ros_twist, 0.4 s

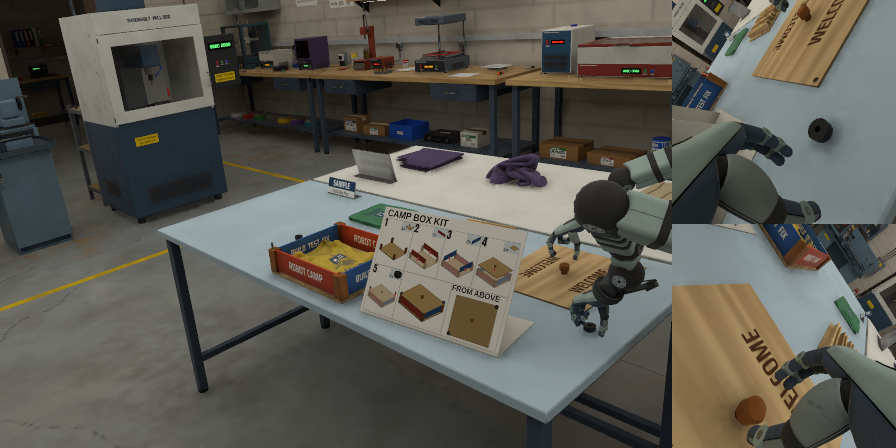R 670 -186 867, 0 0 -100, 99 15 0, 49, tips 13 9 104, 20 70 105, 5 71 105, -8 34 56. L 441 112 848, 0 0 -100, -96 28 0, 49, tips 12 -9 104, 19 -70 105, 5 -71 105, -8 -34 56. Base. Camera -136 1330 1613, 72 -60 -34, -67 -74 -10

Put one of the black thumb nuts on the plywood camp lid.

right_twist: {linear: {x: -0.001, y: 0.000, z: -0.031}, angular: {x: 0.01, y: -0.01, z: -0.02}}
right_gripper: {position: 0.049}
right_thumb: {thumb_x: 0.000, thumb_y: 0.000, thumb_z: 0.000}
right_index: {index_x: 0.000, index_y: 0.000, index_z: 0.000}
right_middle: {middle_x: 0.000, middle_y: 0.000, middle_z: 0.000}
right_ring: {ring_x: 0.000, ring_y: 0.000, ring_z: 0.000}
left_twist: {linear: {x: 0.029, y: -0.053, z: -0.003}, angular: {x: 0.00, y: 0.00, z: 0.00}}
left_gripper: {position: 0.049}
left_thumb: {thumb_x: 0.000, thumb_y: 0.000, thumb_z: 0.000}
left_index: {index_x: 0.000, index_y: 0.000, index_z: 0.000}
left_middle: {middle_x: 0.000, middle_y: 0.000, middle_z: 0.000}
left_ring: {ring_x: 0.000, ring_y: 0.000, ring_z: 0.000}
cmd_vel: {linear: {x: 0.000, y: 0.000}, angular: {z: 0.000}}
